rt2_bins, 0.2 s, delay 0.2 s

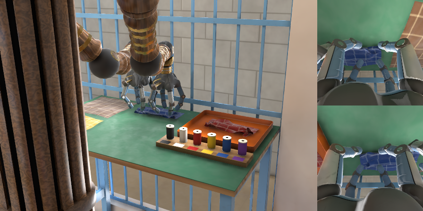R 760 80 32, 6 0 -100, 70 72 4, 72, tips 0 -46 179, 46 1 179, 2 46 178, -46 0 179. L 749 227 33, 7 0 -100, -71 70 -5, 71, tips 0 45 179, 46 0 179, 0 -46 179, -46 0 179. Base. Camera -643 -750 618, 80 50 -33, 52 -85 -2

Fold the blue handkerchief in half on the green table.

0 124 127 125 127 131 128 161 128 128 128 128 128 128 127 127 128 128 128 128 124 128 125 127 132 128 164 128 128 128 127 128 128 128 129 128 128 128 128 128 128 128
